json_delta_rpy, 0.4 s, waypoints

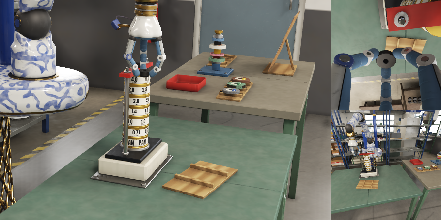R 415 -289 1072, 0 0 -100, 83 56 0, 29, tips 0 -22 147, 19 11 147, -20 12 147. Base. Camera 427 -1747 1384, 3 96 -28, 100 -2 4

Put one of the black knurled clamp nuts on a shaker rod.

{"arm": {"position": {"x": -24.7, "y": 27.8, "z": 37.3}, "rotation": {"roll": 0.2, "pitch": 0.0, "yaw": 31.5}, "grip": 0.10, "thumb": {"thumb_x": -1.0, "thumb_y": 10.1, "thumb_z": -4.1}, "index": {"index_x": -11.2, "index_y": -6.7, "index_z": -5.1}, "middle": {"middle_x": 13.0, "middle_y": -9.6, "middle_z": -6.7}}, "base": {"forward": 0.1, "left": 0.1, "turn_left": 0.0}}
